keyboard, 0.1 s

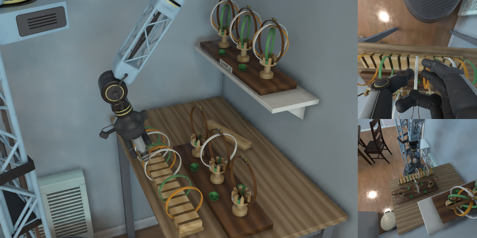R -127 786 1088, 27 96 10, -37 1 93, 16, tips 0 -21 176, 30 18 178, 0 19 178, -30 -25 119. Base. Camera 949, 0 51 86, 100 0 0

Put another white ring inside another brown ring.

> d1 f2
